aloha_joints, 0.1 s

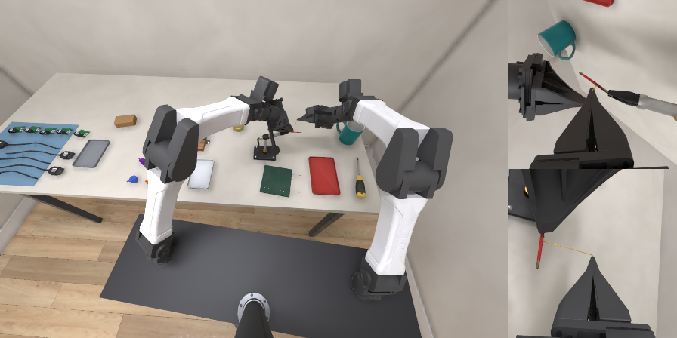R joints 9 41 71 33 58 92, 588 -87 967, 40 60 -69, 83 10 56, 0. L joints 29 36 77 16 72 51, 528 -57 968, 50 -63 -60, -1 69 -73, 0. Camera 21 10 1491, 51 8 -85, 15 -99 0
[0.507, 0.634, 1.341, 0.278, 1.257, 0.892, 0.00, 0.158, 0.708, 1.241, 0.581, 1.012, 1.612, 0.00]

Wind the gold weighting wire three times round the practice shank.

[0.507, 0.634, 1.341, 0.278, 1.257, 0.892, 0.00, 0.158, 0.615, 1.289, 0.616, 1.026, 1.612, 0.00]
